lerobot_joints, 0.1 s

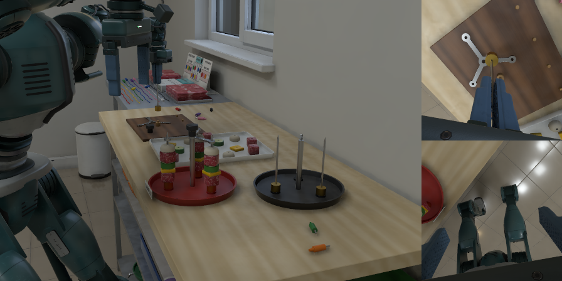R joints 116 29 -84 110 -62 98 -95, 346 -70 333, 0 0 -100, 0 -100 0, 110. L joints 69 120 -88 53 -71 84 14, 18 790 174, 0 -1 -100, 99 -15 0, 4. Torso joints 386. Base. Camera 763 -876 499, -29 91 -30, 95 30 0
{"right_j1.pos": 116.5, "right_j2.pos": 28.9, "right_j3.pos": -84.5, "right_j4.pos": 110.2, "right_j5.pos": -61.6, "right_j6.pos": 98.4, "right_j7.pos": -95.4, "right_grip.pos": 100, "left_j1.pos": 68.7, "left_j2.pos": 119.7, "left_j3.pos": -88.1, "left_j4.pos": 52.7, "left_j5.pos": -71.5, "left_j6.pos": 83.7, "left_j7.pos": 13.7, "left_grip.pos": 4, "t1.pos": 385.8, "forward.pos": 0.0, "left.pos": 0.0, "turn_left.pos": 0.0}

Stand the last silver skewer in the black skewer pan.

{"right_j1.pos": 116.5, "right_j2.pos": 28.9, "right_j3.pos": -84.5, "right_j4.pos": 110.3, "right_j5.pos": -61.5, "right_j6.pos": 98.4, "right_j7.pos": -95.3, "right_grip.pos": 100, "left_j1.pos": 68.7, "left_j2.pos": 119.6, "left_j3.pos": -88.1, "left_j4.pos": 52.6, "left_j5.pos": -71.5, "left_j6.pos": 83.7, "left_j7.pos": 13.6, "left_grip.pos": 0, "t1.pos": 385.8, "forward.pos": 23.9, "left.pos": -29.5, "turn_left.pos": 2.4}
